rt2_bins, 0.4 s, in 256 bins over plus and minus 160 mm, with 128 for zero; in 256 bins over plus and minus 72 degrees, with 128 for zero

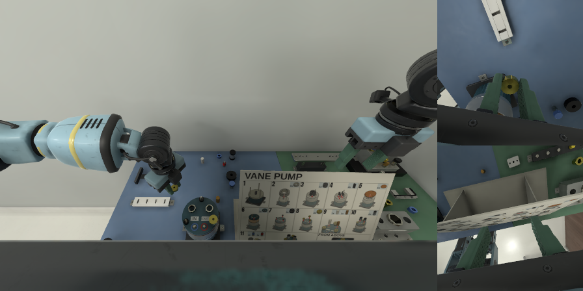R 324 -330 321, 0 0 -100, -1 -100 0, 60. L 361 153 142, 1 -1 -100, 84 -55 2, 24. Base. Head 0 46. Camera 92 0 623, 70 0 -72, 0 -100 0

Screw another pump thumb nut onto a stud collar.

0 128 128 128 128 128 128 115 103 116 145 128 128 156 254 128 128 128 128 128
